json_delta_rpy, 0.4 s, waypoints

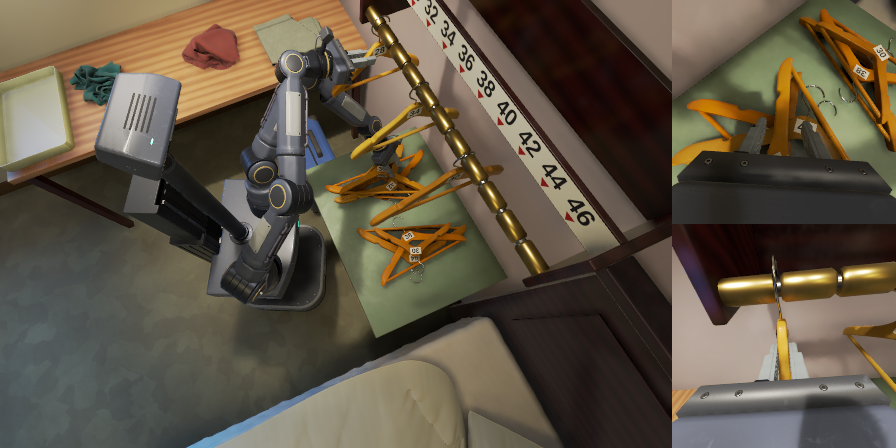R 427 363 1304, 88 41 -25, 42 -91 0, 14. L 559 289 822, 51 -35 -79, -49 -87 7, 50. Base. Camera 391 -332 1966, -5 32 -95, 100 3 -4

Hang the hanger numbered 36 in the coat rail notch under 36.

{"right": {"position": {"x": 3.9, "y": 2.7, "z": -17.0}, "rotation": {"roll": 0.0, "pitch": -0.1, "yaw": 0.0}, "grip": 0.00}, "left": {"position": {"x": 14.8, "y": -9.9, "z": -32.8}, "rotation": {"roll": 0.7, "pitch": 1.9, "yaw": 0.4}, "grip": 0.09}, "base": {"forward": 0.0, "left": -0.1, "turn_left": 0.0}}
